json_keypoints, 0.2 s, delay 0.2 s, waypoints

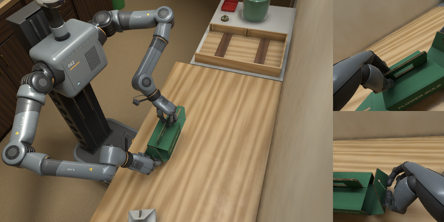R 574 -173 828, -12 61 -78, 98 -4 -18, 1, tips 17 34 107, 25 59 108, 6 44 75, -13 40 67. L 544 3 853, 7 -17 -98, -99 -15 -5, 0, tips 17 -39 123, 24 -55 125, 6 -55 123, -14 -43 56. Base. Camera 1004 -581 1859, -39 50 -78, 85 52 -9
{"right": {"points": [588.6, -246.0, 921.8, 563.9, -172.3, 829.8, 584.8, -173.2, 825.9], "thumb": [16.9, 33.6, 107.3], "index": [25.1, 59.0, 108.4], "middle": [5.6, 43.7, 74.8], "ring": [-13.1, 40.5, 67.1]}, "left": {"points": [535.1, 23.9, 971.0, 534.2, 1.4, 852.7, 553.9, 4.4, 853.6], "thumb": [16.7, -38.9, 123.2], "index": [24.2, -54.8, 124.8], "middle": [5.6, -55.1, 122.5], "ring": [-13.6, -43.0, 56.2]}, "base": [0.0, 0.0, 0.000]}

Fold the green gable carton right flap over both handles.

{"right": {"points": [584.3, -223.5, 932.8, 558.7, -147.4, 843.0, 580.8, -148.0, 838.9], "thumb": [16.9, 33.5, 107.3], "index": [25.1, 59.1, 109.0], "middle": [5.6, 44.0, 75.4], "ring": [-13.1, 39.6, 66.6]}, "left": {"points": [536.1, 22.7, 969.3, 533.6, 1.4, 850.8, 554.5, 4.6, 851.7], "thumb": [18.3, -47.9, 120.5], "index": [23.2, -48.3, 121.7], "middle": [5.6, -53.3, 121.7], "ring": [-13.5, -43.1, 56.1]}, "base": [0.0, 0.0, 0.001]}
